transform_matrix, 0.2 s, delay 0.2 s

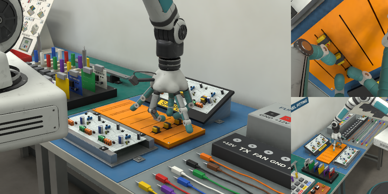R 588 231 28, 0 0 -100, 98 19 0, 28, tips 0 -22 132, 110 -35 132, 13 18 133, -13 18 132, -113 -37 129. Base. Camera -56 -691 488, 50 80 -33, 85 -52 1
matrix: -0.193 0.981 0.003 0.588 0.981 0.193 0.000 0.231 -0.001 0.003 -1.000 0.028; gripper: 0.028; thumb: 0.000 -0.022 0.132; index: 0.110 -0.035 0.132; middle: 0.013 0.018 0.133; ring: -0.013 0.018 0.132; little: -0.113 -0.037 0.129
base: 0.000 0.000 0.000

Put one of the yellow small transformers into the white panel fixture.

matrix: -0.193 0.981 0.003 0.588 0.981 0.193 0.000 0.230 -0.001 0.003 -1.000 0.012; gripper: 0.018; thumb: 0.000 -0.015 0.128; index: 0.110 -0.035 0.131; middle: 0.009 0.012 0.129; ring: -0.009 0.013 0.128; little: -0.110 -0.036 0.131
